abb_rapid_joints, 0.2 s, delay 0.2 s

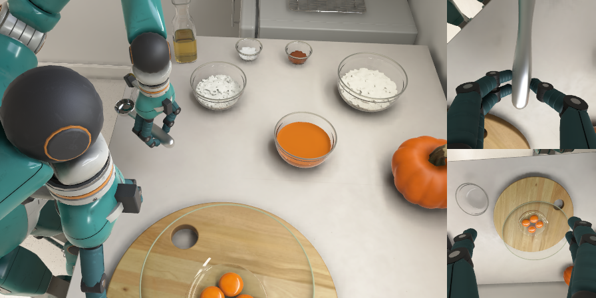R joints 169 80 -112 81 -52 115 124, 426 -315 356, 0 0 -100, 0 100 0, 126, tips 0 -75 146, 12 74 147, -12 74 147. L joints 152 55 -115 117 -54 67 124, 389 85 91, -5 5 -100, 63 77 1, 21, tips 0 19 144, 12 -19 146, -12 -19 146. Torso joints 417. Camera 565 -531 834, -3 62 -79, 100 6 0
T_ROB_R: MoveAbsJ [169.2,80.0,-112.2,81.4,-52.3,114.9,124.4], vmax, fine, tool0;
T_ROB_R: g_MoveTo 126.1;
T_ROB_R: Set_thumb [0.0,-74.9,145.6];
T_ROB_R: Set_index [11.5,73.6,146.7];
T_ROB_R: Set_middle [-11.5,73.6,146.7];
T_ROB_L: MoveAbsJ [152.4,55.0,-114.7,116.7,-53.7,67.2,123.6], vmax, fine, tool0;
T_ROB_L: g_MoveTo 20.5;
T_ROB_L: Set_thumb [0.0,18.7,144.3];
T_ROB_L: Set_index [11.5,-18.9,146.1];
T_ROB_L: Set_middle [-11.5,-18.9,146.0];
Set_torso [417.1];

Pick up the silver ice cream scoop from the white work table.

T_ROB_R: MoveAbsJ [169.3,80.0,-112.2,81.4,-52.4,115.0,124.4], vmax, fine, tool0;
T_ROB_L: MoveAbsJ [149.1,54.1,-108.4,112.5,-55.6,73.0,99.4], vmax, fine, tool0;
T_ROB_L: g_MoveTo 6.0;
T_ROB_L: Set_thumb [0.0,-6.5,131.6];
T_ROB_L: Set_index [11.5,3.1,137.1];
T_ROB_L: Set_middle [-11.5,3.0,137.0];
